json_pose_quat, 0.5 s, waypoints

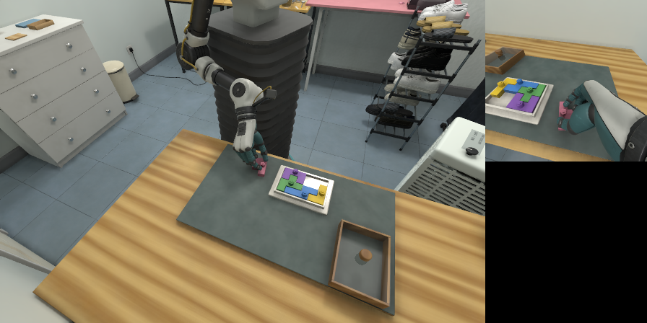R 331 -345 41, 53 15 -84, 28 -96 0, 13, tips 15 27 125, 15 67 125, 7 44 74, -10 40 66, -21 39 60. Base. Camera 632 -685 569, -49 43 -76, 69 73 -4
{"arm": {"position": [0.331, -0.345, 0.041], "rotation": [0.038, -0.949, -0.134, -0.284], "gripper": 0.013, "thumb": [0.015, 0.027, 0.125], "index": [0.015, 0.067, 0.125], "middle": [0.007, 0.044, 0.074], "ring": [-0.010, 0.040, 0.066], "little": [-0.021, 0.039, 0.060]}, "base": [0.000, 0.000, 0.000]}

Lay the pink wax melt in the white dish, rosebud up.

{"arm": {"position": [0.331, -0.345, 0.040], "rotation": [0.037, -0.949, -0.134, -0.284], "gripper": 0.000, "thumb": [0.015, 0.038, 0.124], "index": [0.015, 0.058, 0.125], "little": [-0.021, 0.040, 0.059]}}
